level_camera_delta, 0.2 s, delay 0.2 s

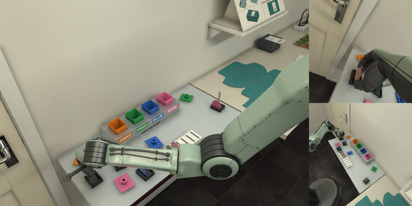R -271 785 583, -2 100 2, -52 -3 85, 41, tips 19 26 149, 31 90 150, 8 82 149, -13 51 67. Base. Camera 843, -2 62 79, 100 4 0

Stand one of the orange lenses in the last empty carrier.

R499505500500500500485t503509498i499491499r500499501 B500500500
